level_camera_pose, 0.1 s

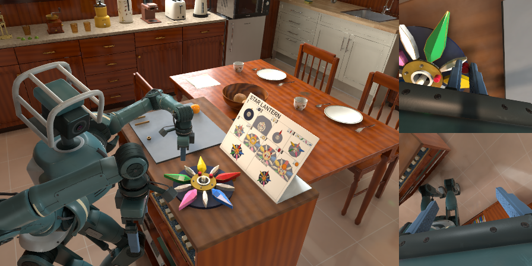R -133 632 530, 0 100 0, -1 0 -100, 110. L -49 828 1072, -2 100 1, -2 -1 100, 15. Base. Camera 911, 1 55 83, 100 -2 0
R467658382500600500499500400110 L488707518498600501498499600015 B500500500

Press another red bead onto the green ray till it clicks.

L493707506499600500495500600000
